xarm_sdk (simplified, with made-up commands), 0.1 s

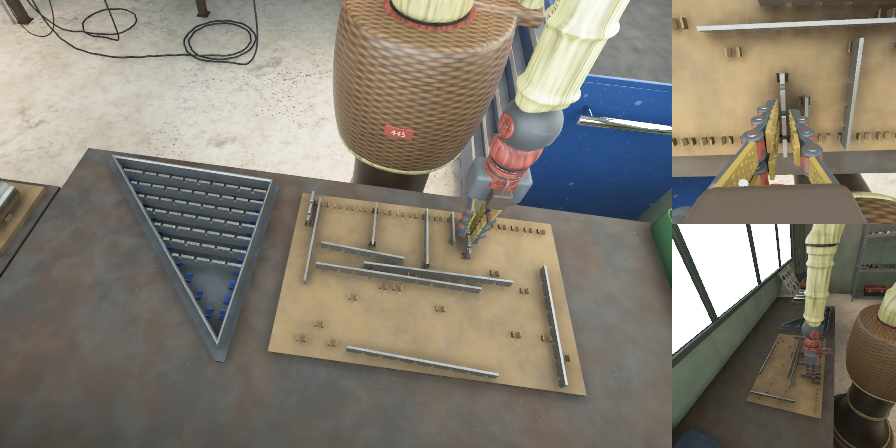R 349 186 49, 0 0 -100, 14 -99 0, 12. Camera 856 15 714, -55 -11 -83, -26 97 4
arm.set_servo_cartesian([348.8, 186.0, 48.8, -179.9, 0.1, 8.0])
arm.set_gripper_position(77)

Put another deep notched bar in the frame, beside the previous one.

arm.set_servo_cartesian([349.1, 185.7, 48.9, -179.8, 0.0, 7.9])
arm.set_gripper_position(0)
